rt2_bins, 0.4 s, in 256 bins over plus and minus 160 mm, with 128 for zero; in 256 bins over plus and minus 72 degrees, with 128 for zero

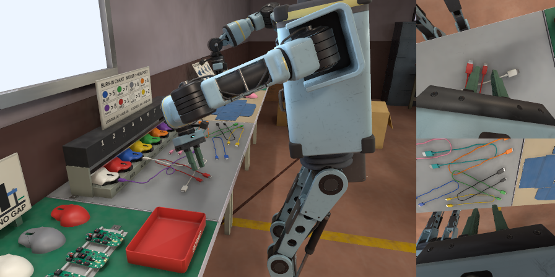R 404 -444 242, -15 -2 -99, 16 -99 0, 30. L 367 143 60, -37 20 -91, 49 87 -1, 26. Base. Camera 83 1078 526, 24 -91 -35, -97 -25 -1

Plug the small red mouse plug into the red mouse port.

0 128 128 128 128 128 128 186 129 129 113 128 128 127 195 128 128 128
